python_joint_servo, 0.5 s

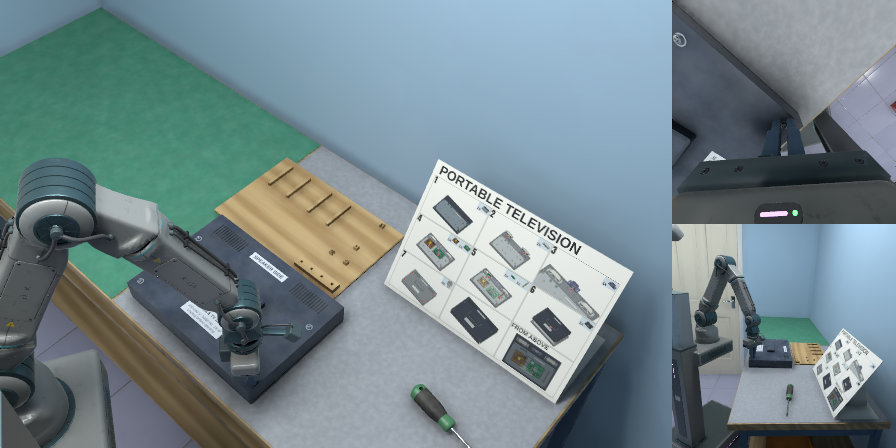R joints 90 24 -4 126 3 30 5, 32 -394 64, 0 1 -100, -98 21 0, 8. Torso joints 542. Base. Camera -691 -348 1286, 63 -19 -75, -29 -96 -1
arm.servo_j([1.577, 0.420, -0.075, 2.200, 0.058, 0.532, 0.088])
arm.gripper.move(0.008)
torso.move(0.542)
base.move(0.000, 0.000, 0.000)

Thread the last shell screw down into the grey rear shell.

arm.servo_j([1.338, 0.440, -0.357, 2.202, 0.295, 0.548, 1.014])
arm.gripper.move(0.000)
